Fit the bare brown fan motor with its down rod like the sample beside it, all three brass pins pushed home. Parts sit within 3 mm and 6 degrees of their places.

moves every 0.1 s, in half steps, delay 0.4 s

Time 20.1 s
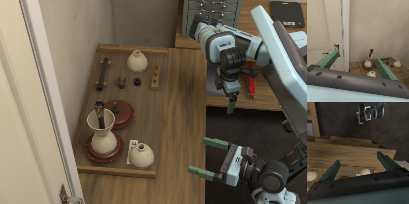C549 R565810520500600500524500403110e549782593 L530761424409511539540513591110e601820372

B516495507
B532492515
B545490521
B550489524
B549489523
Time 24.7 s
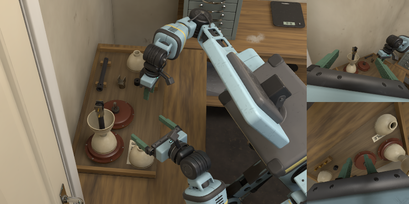C549 R493832551488599500453494412036e546789610 L492784473434511575575504566110e561834388

R442532582494540506500 L490510542502510501500
R441534584494540506500 L496504516
R441536584493540505500 L498500503
R441538584493538505500
R440540586492538507500
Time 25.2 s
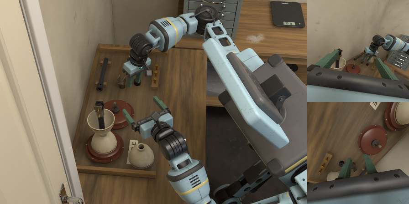C549 R477840574483599499424486436036e554787612 L486789499451509587587500549110e555831405

R439540583492540507500
R440540581492540507500
R440542581490538506500
R441542579490538506500
R445540572493534505500
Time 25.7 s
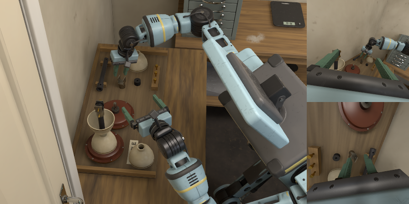C549 R462850598478598499407479469036e550789611 L486789500451509587587501549110e554830406

R459530553494524503500
R472518530495516504500
R484508512498508503500
hold
R499500497500500500500
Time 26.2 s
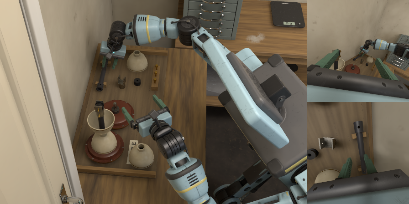C549 R448860619474597500403474501036e537796605 L486789500451509587587501549110e554830406

hold
hold
R496502491
R494504483499500497500
R492516486
R490528494
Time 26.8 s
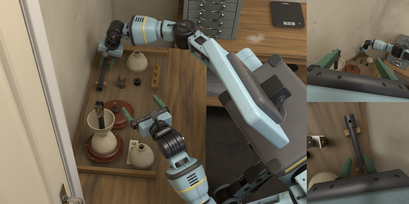C549 R445863623472596499404473509036e533798602 L486789500451509587587501549110e554830406

R488538500
R488542500
R491532500
R496520500e489502491
R498510499
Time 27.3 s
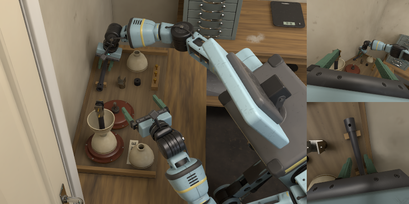C549 R443866621474596499404474509036e531800600 L486789500451509587587501549110e554830406

hold
hold
R500500500500500500464
hold
hold
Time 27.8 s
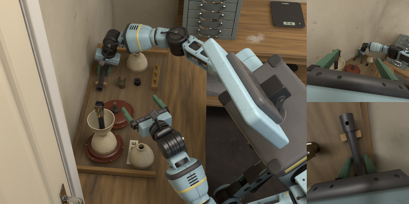C549 R441873620474596499404474509036e527803597 L486789500451509587587501549110e554830406

hold
hold
hold
R500484500
R505468496496504500500
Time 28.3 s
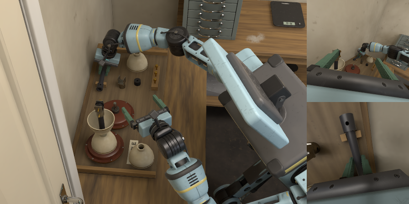C549 R441874620474596499404474509021e527803597 L486789500451509587587501549110e554830406

R516446479484518500500
R533430459471534498500
R549420438457552494500
R558416422442568488500
R559418416437574481500
R554422416437572473500
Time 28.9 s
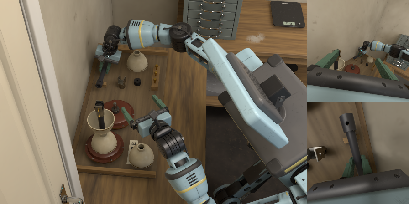C549 R443866617474596494405475520021e530800600 L486789500451509587587501549110e554830406

R548428419435570468500
R543432421435568461500
R535436426436566455500
R529440429437562448500
R524446433438556442500
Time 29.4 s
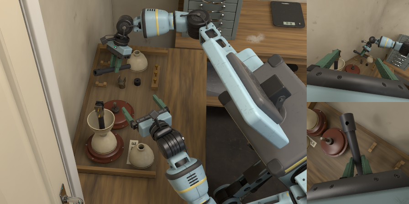C549 R458845597474589461437515576021e547791610 L486789500451509587587501549110e554830406

R519452435440552439500
R511458440442548435500e497506501
R505464443444542429500e492512498
R498470446446536426500
R494476450448530422500
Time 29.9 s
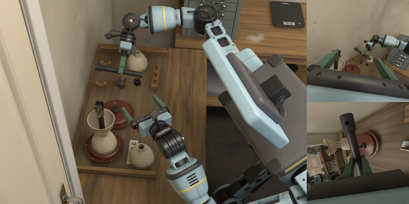C549 R465831579479570432499570571021e554787612 L486789500451509587587501549110e554830406

R489482455449522420500
R481486460450518419500
R477492464454512419500
R474496469458506424500
R479498477469502441500
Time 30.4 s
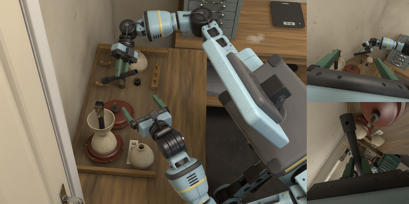C549 R466822562486536408575564514021e550789611 L486789500451509587587501549110e554830406

R486500485480498461500
R492500493491498483500
R498500499498500496500
hold
hold
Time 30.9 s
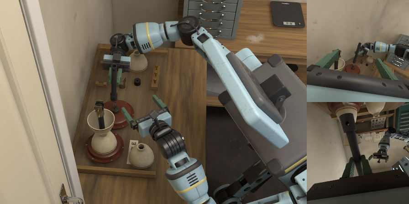C549 R460820554493506400600504494021e538796606 L486789500451509587587501549110e554830406

hold
R500506500
R499514502500502500500
R501518503
R501520503498502499500
R500520500
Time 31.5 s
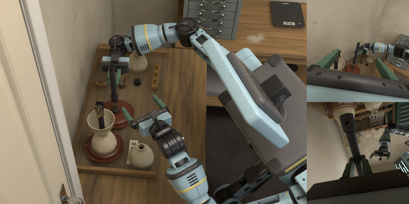C549 R459821554494504400600500494021e537797605 L486789500451509587587501549110e554830406

R500518500
R500520500
R501524498
R501528498500500500500
R502528501
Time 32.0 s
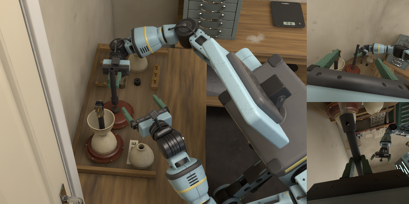C549 R459826554493503400600499493021e536798604 L486789500451509587587501549110e554830406

R500522500
R501516498
R500508500
hold
hold
